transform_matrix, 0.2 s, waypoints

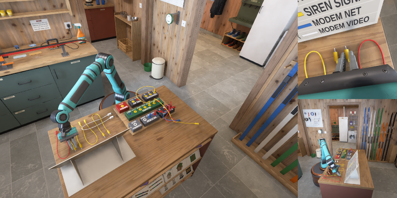R 793 -381 20, 45 19 -87, 37 -93 -1, 12. Base. Camera 1442 -65 979, -71 20 -67, 23 97 4
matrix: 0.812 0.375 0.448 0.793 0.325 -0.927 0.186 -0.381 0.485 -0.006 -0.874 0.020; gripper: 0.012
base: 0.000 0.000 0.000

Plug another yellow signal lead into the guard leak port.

matrix: 0.812 0.381 0.443 0.793 0.334 -0.925 0.183 -0.381 0.480 -0.001 -0.878 0.060; gripper: 0.000
